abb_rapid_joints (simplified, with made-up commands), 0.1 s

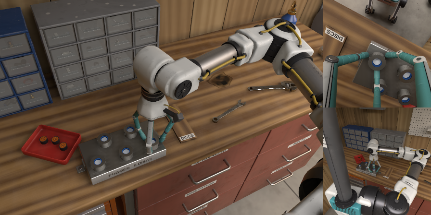R joints 102 24 -87 119 97 -92 17, 479 31 50, 0 0 -100, 19 98 0, 45, tips 0 -29 200, 25 15 200, -25 14 199. Torso joints 279. Camera 64 313 725, 56 -42 -72, -57 -82 4
MoveAbsJ [101.8,24.2,-87.4,119.4,97.3,-91.7,16.7], v10, fine, tool0;
g_MoveTo 45.5;
Set_thumb [0.0,-29.3,199.8];
Set_index [24.9,15.2,199.7];
Set_middle [-25.2,14.3,199.4];
Set_torso [278.8];

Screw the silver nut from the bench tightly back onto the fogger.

MoveAbsJ [101.1,24.1,-86.5,119.6,96.8,-92.9,-19.0], v40, fine, tool0;
g_MoveTo 45.4;
Set_thumb [0.0,-29.2,199.8];
Set_index [25.3,15.7,199.6];
Set_middle [-25.3,14.3,199.3];
Set_torso [277.9];
